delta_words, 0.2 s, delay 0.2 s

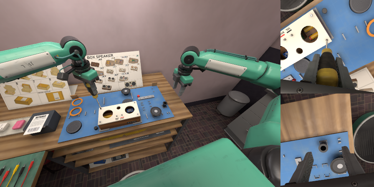R 223 396 436, -1 100 0, 24 0 -97, 55. L -246 340 372, -1 100 -1, -89 0 46, 29. Base. Camera 576, 0 70 72, 100 0 0

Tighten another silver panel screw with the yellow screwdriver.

R down 1 away 1 L left 1 up 8 away 1 tipnear 1 close 28 B500500500
